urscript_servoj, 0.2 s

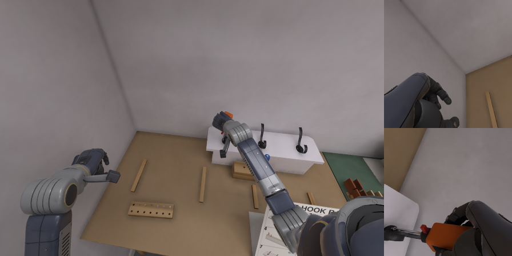R joints 43 30 -52 86 6 -45 -42, 641 -289 1148, 52 -56 -64, 75 66 4, 36, tips 15 20 124, 22 70 125, 4 71 125, -13 68 122, -28 66 109. L joints 67 15 -68 128 8 -81 10, 459 212 1216, 26 0 -97, -97 0 -26, 13, tips 15 -27 124, 15 -67 126, 6 -43 74, -10 -41 66, -22 -39 60. Torso joints 844. Base. Camera 114 -17 1708, 69 -14 -71, -20 -98 0
servoj([0.7493, 0.5204, -0.9009, 1.4955, 0.1052, -0.7902, -0.7333]) # right
rq_move(160) # right
set_thumb([0.015, 0.020, 0.124]) # right
set_index([0.022, 0.070, 0.125]) # right
set_middle([0.004, 0.071, 0.125]) # right
set_ring([-0.013, 0.068, 0.122]) # right
set_little([-0.028, 0.066, 0.109]) # right
servoj([1.1679, 0.2536, -1.1871, 2.2338, 0.1353, -1.4128, 0.1717]) # left
rq_move(219) # left
set_thumb([0.015, -0.027, 0.124]) # left
set_index([0.015, -0.067, 0.126]) # left
set_middle([0.006, -0.043, 0.074]) # left
set_ring([-0.010, -0.041, 0.066]) # left
set_little([-0.022, -0.039, 0.060]) # left
set_torso([0.844])
set_base([0.000, 0.000, 0.0000])

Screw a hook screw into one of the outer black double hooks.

servoj([0.7493, 0.5168, -0.9011, 1.4926, 0.1029, -0.7851, -0.7338]) # right
rq_move(199) # right
set_thumb([0.018, 0.059, 0.110]) # right
set_index([0.021, 0.049, 0.118]) # right
set_middle([0.004, 0.060, 0.122]) # right
set_ring([-0.012, 0.063, 0.121]) # right
set_little([-0.028, 0.065, 0.109]) # right
set_thumb([0.015, -0.026, 0.124]) # left
set_index([0.015, -0.066, 0.125]) # left
set_middle([0.006, -0.044, 0.074]) # left
set_little([-0.021, -0.039, 0.060]) # left
set_base([0.000, 0.000, 0.0001])
